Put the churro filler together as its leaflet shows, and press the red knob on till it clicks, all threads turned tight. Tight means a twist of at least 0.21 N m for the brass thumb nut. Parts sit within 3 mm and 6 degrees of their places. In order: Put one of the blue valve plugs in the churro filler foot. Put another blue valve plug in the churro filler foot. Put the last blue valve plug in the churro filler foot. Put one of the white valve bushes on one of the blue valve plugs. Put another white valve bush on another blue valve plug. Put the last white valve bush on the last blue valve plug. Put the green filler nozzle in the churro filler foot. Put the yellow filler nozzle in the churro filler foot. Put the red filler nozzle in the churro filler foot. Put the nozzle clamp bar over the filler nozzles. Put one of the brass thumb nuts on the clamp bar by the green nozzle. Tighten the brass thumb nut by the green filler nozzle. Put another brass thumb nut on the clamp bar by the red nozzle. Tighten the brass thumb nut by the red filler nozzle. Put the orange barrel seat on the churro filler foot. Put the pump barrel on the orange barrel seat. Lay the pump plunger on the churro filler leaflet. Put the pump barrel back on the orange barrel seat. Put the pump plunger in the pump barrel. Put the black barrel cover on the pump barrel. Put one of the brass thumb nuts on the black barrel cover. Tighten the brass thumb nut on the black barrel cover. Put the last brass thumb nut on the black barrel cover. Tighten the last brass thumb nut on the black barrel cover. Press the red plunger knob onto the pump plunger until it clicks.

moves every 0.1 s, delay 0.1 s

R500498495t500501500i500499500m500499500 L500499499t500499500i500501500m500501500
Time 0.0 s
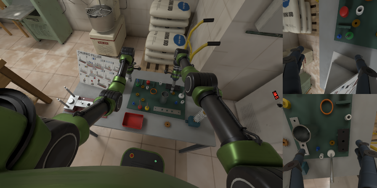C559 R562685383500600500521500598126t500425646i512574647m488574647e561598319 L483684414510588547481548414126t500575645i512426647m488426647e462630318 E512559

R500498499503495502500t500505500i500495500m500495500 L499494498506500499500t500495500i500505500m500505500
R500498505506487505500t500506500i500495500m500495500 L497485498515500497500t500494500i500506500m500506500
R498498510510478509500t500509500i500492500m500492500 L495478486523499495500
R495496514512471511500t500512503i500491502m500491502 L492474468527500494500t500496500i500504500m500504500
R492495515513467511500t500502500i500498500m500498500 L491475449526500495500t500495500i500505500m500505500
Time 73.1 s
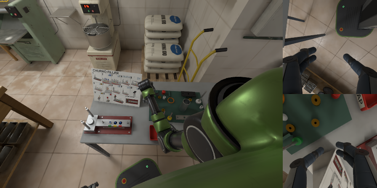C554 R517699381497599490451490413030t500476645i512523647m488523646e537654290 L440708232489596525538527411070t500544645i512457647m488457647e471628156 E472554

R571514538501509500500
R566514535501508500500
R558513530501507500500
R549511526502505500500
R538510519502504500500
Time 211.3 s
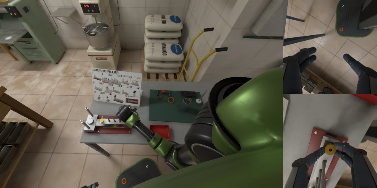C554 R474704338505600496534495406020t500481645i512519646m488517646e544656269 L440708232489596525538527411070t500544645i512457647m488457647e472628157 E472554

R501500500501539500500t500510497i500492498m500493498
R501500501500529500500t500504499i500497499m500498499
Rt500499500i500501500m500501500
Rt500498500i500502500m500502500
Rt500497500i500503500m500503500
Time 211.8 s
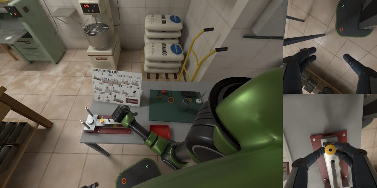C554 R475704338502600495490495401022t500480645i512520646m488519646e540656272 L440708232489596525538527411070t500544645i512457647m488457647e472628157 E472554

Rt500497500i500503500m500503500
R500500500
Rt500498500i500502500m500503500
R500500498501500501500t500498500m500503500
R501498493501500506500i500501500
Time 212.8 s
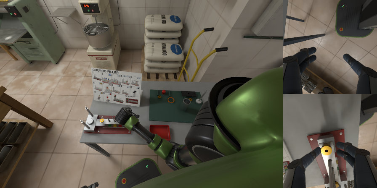C554 R476703334493600496488496401038t500469646i512525646m488525646e546656267 L440708232489596525538527411070t500544645i512457647m488457647e472628156 E472554

R506499479t500507499
R498500479t500509499
R488500483
R480500488t500507499
R475500497
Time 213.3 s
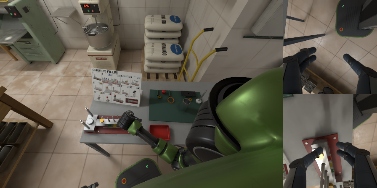C554 R478703328492600497488496401033t500475646i512525646m488525646e551656264 L440708232489596525538527411070t500544645i512457647m488457647e471628157 E472554

R475500505
R479500512t500498500
R485500516t500496500
R494500518t500494501
R503500518t500493501
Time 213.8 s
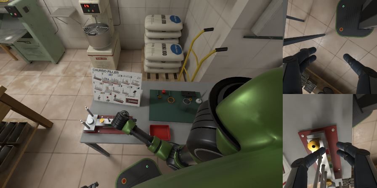C554 R470703328492600496488495401027t500481644i512525646m488525646e545656268 L440708232489596525538527411070t500544645i512457647m488457647e472628157 E472554

R513501515t500493502
R521501511t500492502
R527501504t500492502
R530503496499501499500t500494501
R526503488t500500501
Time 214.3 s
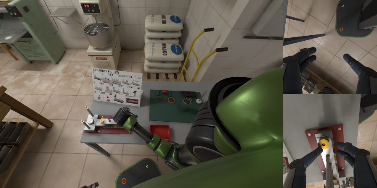C554 R473702334491600497489496401038t500470646i512525646m488525646e546656268 L440709232490596525538527411070t500544645i512457647m488457647e472628156 E472554

R518502483t500504499
R508500480t500507499
R498500480t500508499
R488500483t500507499
R480500488t500507499
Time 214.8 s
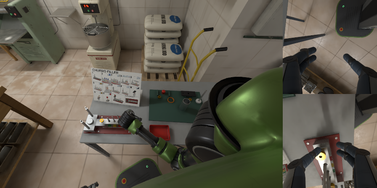C554 R479703329492600496488495401038t500469646i512525646m488525646e550656264 L440708232489596525538527411070t500544645i512457647m488457647e471628157 E472554

R475499497t500506499
R474499505
R478500512t500499500
R484501516t500496501
R493501519t500494501
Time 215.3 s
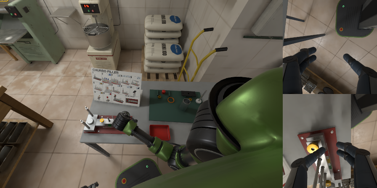C554 R471703328492600496488495401027t500480644i512525646m488525646e546656268 L440708232489596525538527411070t500544645i512457647m488457647e471628157 E472554

R503501519t500493501
R513501516t500492502
R522501511t500491502
R527501504t500491502
R530503496
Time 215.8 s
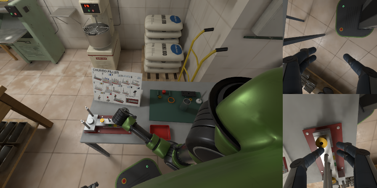C554 R471703334491600496489495401033t500474645i512525646m488525646e544656269 L440709232490596525538527411070t500544645i512457647m488457647e472628157 E472554

R525502488t500501500
R518501483t500505499
R508500480t500507499
R498500480t500508499
R488500484t500507499
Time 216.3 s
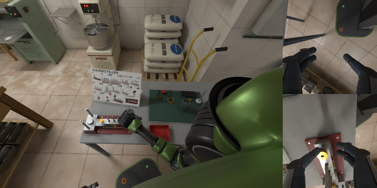C554 R478703330491600496488495401039t500469646i512525646m488525646e550656264 L440708232489596525538527411070t500544645i512457647m488457647e471628156 E472554

R480500489t500507499
R475500497
R474500505
R478500512
R484500517t500496501
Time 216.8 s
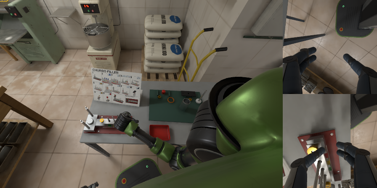C554 R473703327492600496488495401028t500479644i512525646m488525646e548656267 L440708232489596525538527411070t500544645i512457647m488457647e471628157 E472554

R494500519t500495501
R503501519t500493501
R513501516t500492501
R520501513t500491501
R521501512t500491502
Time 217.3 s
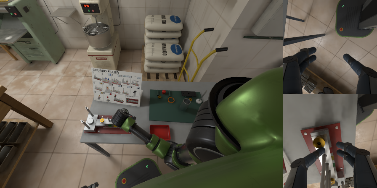C554 R470703333491600496488495401029t500478644i512525646m488525646e544656269 L440709232490596525538527411070t500544645i512457647m488457647e472628157 E472554

R518502512
R511502509
Rt500502500
Rt500504499
Rt500504499
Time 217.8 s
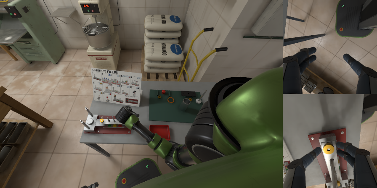C554 R474704337491600496488495401038t500469646i512525646m488525646e544656268 L440708232489596525538527411070t500544645i512457647m488457647e471628156 E472554

hold
hold
R500500495t500501500
R501500490
R506500488
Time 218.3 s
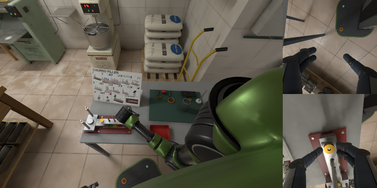C554 R475704337492600496488495401034t500473645i512525646m488525646e545656268 L440708232489596525538527411070t500544645i512457647m488457647e472628156 E472554

R512500487
R515500485
R513500482t500506499
R507500479t500508499
R499500479
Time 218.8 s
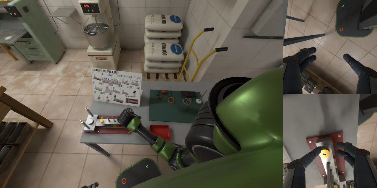C554 R478704332492600496488495401039t500469646i512525646m488525646e549656265 L440708232489596525538527411070t500544645i512457647m488457647e471628156 E472554

R488500482t500509498
R480500488
R475500497t500504499
R475500505
R479500511t500498501
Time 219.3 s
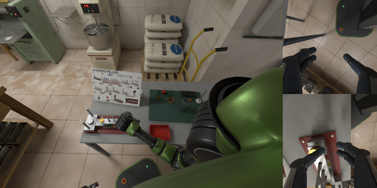C554 R475704327492600496488495401028t500479644i512525646m488525646e549656266 L440708232489596525538527411070t500544645i512457647m488457647e471628157 E472554

R485500516t500496501
R494500518t500494502
R503501518t500493502
R513501515t500492502
R521501511t500491502
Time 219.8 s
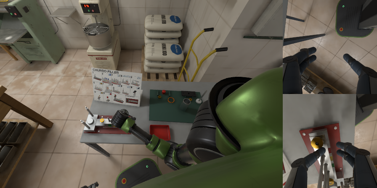C554 R469704331491600496488495401027t500480644i512525646m488525646e544656269 L440708232489596525538527411070t500544645i512457647m488457647e472628157 E472554

R527501504t500490502
R530503497t500492501
R526504488
R518503483t500503500
R508501480t500505500
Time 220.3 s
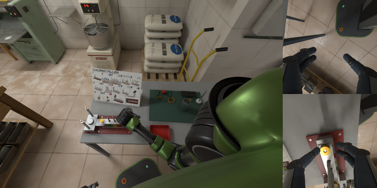C554 R477704333491600496488495401042t500466646i512525646m488525646e548656266 L440708232489596525538527411070t500544645i512457647m488457647e472628156 E472554

R498500480t500506499
R488500483t500506499
R480500488t500507499
R474499497t500507499
R472499506
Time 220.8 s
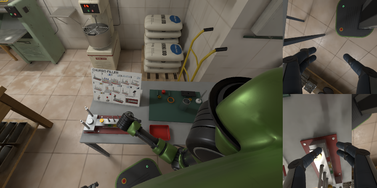C554 R477704327492600496487495401034t500473645i512525646m488525646e550656264 L440708232489596525538527411070t500544645i512457647m488457647e471628157 E472554

R477500512
R484501517t500497501
R494501519t500495501
R503501519t500494502
R513501515t500493502
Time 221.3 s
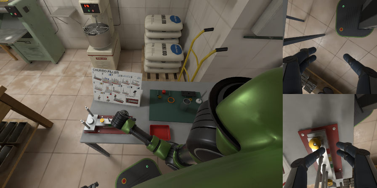C554 R469704330492600496488495401028t500480644i512525646m488525646e544656269 L440709232489596525538527411070t500544645i512457647m488457647e472628157 E472554

R522501511t500492502
R527501504t500491502
R531503498
R529505497t500496501
R525507501
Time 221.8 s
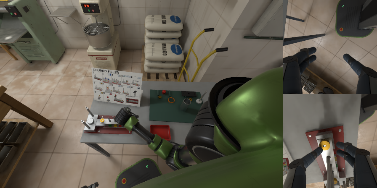C554 R475702334491600497489496401036t500472646i512525646m488525646e547656267 L440709232490596525538527411070t500544645i512457647m488457647e472628157 E472554

R512505506t500502500
R498500512t500504499
R487499511t500504499
R483500507500497499500t500505499i500499500m500499500
R485501505500480496500t500505499i500497500m500497500
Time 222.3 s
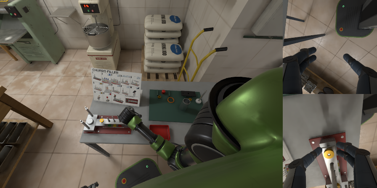C554 R478704336491600496488495401036t500472646i512525646m488525646e547656266 L440708232489596525538527411070t500544645i512457647m488457647e471628157 E472554

R490501504501460492500t500502500i500499500m500499500
R495502503501444493500t500505498i500496499m500496499
R497500502502439495500t500503500i500497500m500497500
R499500502501454499500t500504501i500496501m500496501
R500499501501473500500t500498501i500497501m500497501
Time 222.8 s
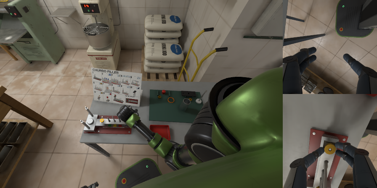C554 R474705337502600494536494407026t500478644i512521646m488521646e545656268 L440708232489596525538527411070t500544645i512457647m488457647e471628156 E472554

Ri500501500m500496500
Rt500499500i500498500m500499500
R500500501t500508498i500494498m500495498
R500500501500503500500t500514496i500489497m500491497
R501500501500517500500t500516494i500487495m500488495
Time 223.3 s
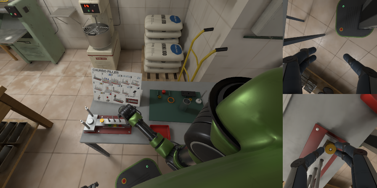C554 R474705338503600496557495418026t500477645i512521647m488519647e545656268 L440708232489596525538527411070t500544645i512457647m488457647e471628157 E472554

R501500501500534500500t500513495m500488496
R502500500500552500500i500487496
R502499500501564500500
R503499500501569500500i500488496
R504499501501566499500
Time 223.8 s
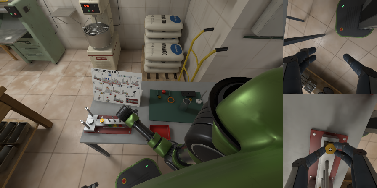C554 R474705338501600494516494401020t500481644i512519646m488517646e543656269 L440708232489596525538527411070t500544645i512457647m488457647e472628156 E472554

R505499500501556499500
R503499500501542499500
R501499500501526500500i500491497
R500499501500514500500i500493497m500486495
hold
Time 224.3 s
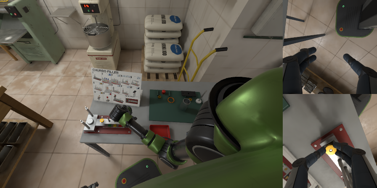C554 R475705338497600496449495414019t500482644i512516646m488519647e537656274 L440708232489596525538527411070t500544645i512457647m488457647e471628157 E472554

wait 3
Rt500506498i500497499m500492498
Rt500499500i500500501m500499500
Rt500498500i500502500m500501500
R498500501t500497500i500503500m500502500
R498500501500500500500m500502500
